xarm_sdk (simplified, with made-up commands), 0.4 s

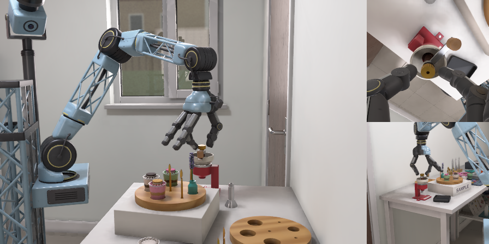R 563 -379 179, 2 1 -100, -95 -32 -2, 36, tips 0 -31 175, 30 119 162, 0 29 178, -30 125 157. Camera 222 -1555 417, 23 96 -14, 97 -23 -1
arm.set_servo_cartesian([563.5, -379.2, 178.9, -178.9, 0.2, -71.6])
arm.set_gripper_position(202)
arm.move_thumb(0.0, -30.9, 175.5)
arm.move_index(30.3, 118.7, 162.2)
arm.move_middle(0.0, 28.6, 177.8)
arm.move_ring(-30.3, 124.6, 156.9)

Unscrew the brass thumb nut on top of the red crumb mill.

arm.set_servo_cartesian([564.1, -379.4, 178.6, -179.2, 0.4, -106.5])
arm.set_gripper_position(130)
arm.move_thumb(0.0, -23.2, 175.5)
arm.move_index(30.3, 124.3, 156.6)
arm.move_middle(0.0, 20.5, 177.8)
arm.move_ring(-30.3, 124.9, 156.7)
